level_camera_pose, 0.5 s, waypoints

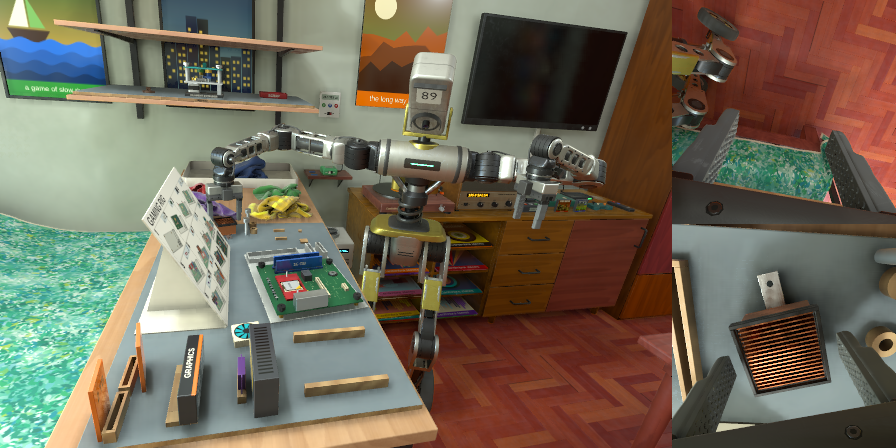R -340 490 1232, 0 100 0, 87 0 50, 82. L 577 350 1040, 0 100 0, 24 0 -97, 71. Base. Camera 558, 3 36 93, 100 -8 0
R415622558500600500587500550082 L644587510500600500524500403071 B500500500

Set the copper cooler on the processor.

R415627558500600500587500550082 L644588510
